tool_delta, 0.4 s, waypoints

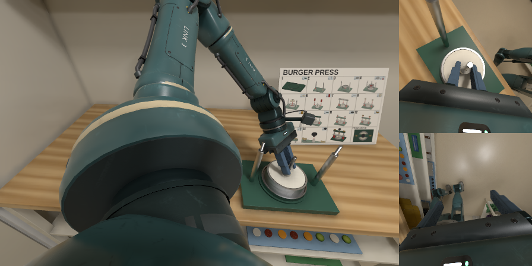R 350 220 -269, 0 100 0, 30 0 -95, 110. L 259 388 315, 39 80 -45, -75 0 -66, 23. Base. Head 72 39. Camera 482, 0 64 77, 100 0 0

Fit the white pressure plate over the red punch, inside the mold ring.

R500500500 L497500503500500500477
